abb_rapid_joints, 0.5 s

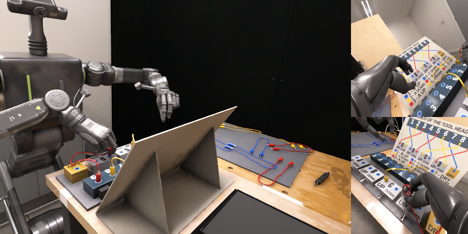R joints 71 28 -73 123 41 -72 80, 414 57 935, -4 41 -91, 95 30 9, 6, tips 15 35 124, 23 55 125, 6 57 125, -10 43 55, -22 42 51. L joints 65 83 -61 122 70 -15 21, 496 244 1040, 51 -40 -76, -66 38 -65, 26, tips 15 -27 124, 24 -67 125, 6 -68 125, -10 -41 67, -21 -39 60. Torso joints 256. Base. Camera 997 -319 1292, -59 74 -32, 76 64 8
T_ROB_R: MoveAbsJ [70.5,28.1,-72.6,123.0,40.9,-72.1,79.8], vmax, fine, tool0;
T_ROB_R: g_MoveTo 5.7;
T_ROB_R: Set_thumb [15.0,35.4,123.6];
T_ROB_R: Set_index [23.3,54.7,125.4];
T_ROB_R: Set_middle [6.4,57.5,124.6];
T_ROB_R: Set_ring [-10.0,43.1,55.5];
T_ROB_R: Set_little [-22.0,42.2,50.8];
T_ROB_L: MoveAbsJ [65.0,82.7,-61.4,122.3,69.9,-14.9,21.4], vmax, fine, tool0;
T_ROB_L: g_MoveTo 25.9;
T_ROB_L: Set_thumb [15.3,-26.6,124.2];
T_ROB_L: Set_index [23.8,-67.3,125.1];
T_ROB_L: Set_middle [6.1,-67.6,125.1];
T_ROB_L: Set_ring [-9.9,-40.6,66.6];
T_ROB_L: Set_little [-21.0,-39.2,59.5];
Set_torso [256.5];
Set_base [0.0,0.0,0.0];

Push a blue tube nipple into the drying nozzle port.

T_ROB_R: MoveAbsJ [70.1,28.2,-72.8,123.1,40.5,-71.9,79.8], vmax, fine, tool0;
T_ROB_R: g_MoveTo 0.0;
T_ROB_R: Set_thumb [15.9,53.6,116.6];
T_ROB_R: Set_index [21.5,45.2,121.3];
T_ROB_R: Set_middle [5.8,47.2,119.7];
T_ROB_R: Set_ring [-10.0,43.0,56.5];
T_ROB_R: Set_little [-21.5,41.7,51.2];
T_ROB_L: MoveAbsJ [65.0,82.7,-61.4,122.3,69.9,-14.9,21.3], vmax, fine, tool0;
T_ROB_L: g_MoveTo 26.0;
T_ROB_L: Set_thumb [15.0,-26.0,124.2];
T_ROB_L: Set_index [23.5,-67.4,125.1];
T_ROB_L: Set_middle [6.2,-68.2,125.4];
T_ROB_L: Set_ring [-10.0,-40.7,66.7];
T_ROB_L: Set_little [-21.5,-39.2,58.8];
Set_base [0.0,-0.1,0.0];
